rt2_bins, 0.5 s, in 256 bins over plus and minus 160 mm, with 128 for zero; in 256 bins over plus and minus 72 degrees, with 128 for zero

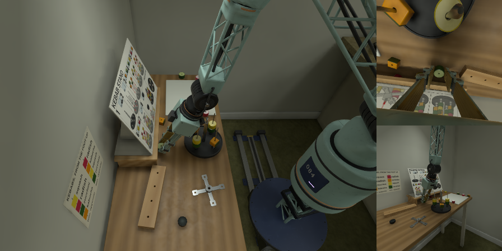R 736 -281 52, 43 -10 -90, 23 97 0, 35. Base. Camera 821 286 874, -20 -61 -77, -96 26 5

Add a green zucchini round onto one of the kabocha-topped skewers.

0 101 130 164 128 128 145 217 128 128 128
